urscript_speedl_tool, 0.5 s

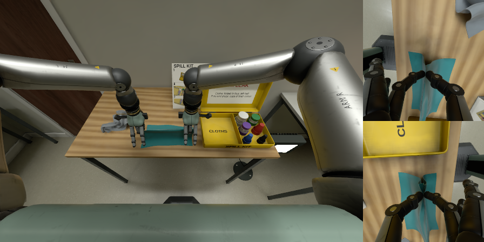R 43 544 368, -1 100 -1, 2 -1 -100, 0, tips 0 -10 145, 23 85 142, 0 8 147, -23 83 143. L -211 547 361, 0 100 -2, -1 2 100, 0, tips 0 14 145, 23 -89 140, 0 -4 146, -23 -80 145. Base. Head 0 52. Camera 649, 0 79 61, 100 0 0

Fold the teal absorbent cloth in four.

speedl(in_tool([-0.022, 0.168, -0.087, -0.17, -0.01, 0.02]), a=5) # right
rq_move(255) # right
set_thumb([0.000, 0.000, 0.000]) # right
set_index([0.000, -0.012, 0.005]) # right
set_middle([0.000, 0.000, 0.000]) # right
set_ring([0.000, 0.000, 0.000]) # right
speedl(in_tool([0.021, -0.168, -0.091, 0.16, 0.00, 0.02]), a=5) # left
rq_move(255) # left
set_thumb([0.000, 0.000, 0.000]) # left
set_index([0.000, 0.000, 0.000]) # left
set_middle([0.000, 0.000, 0.000]) # left
set_ring([0.000, 0.004, 0.002]) # left
set_base([0.000, 0.000, 0.000])
set_head([0.00, 0.00])
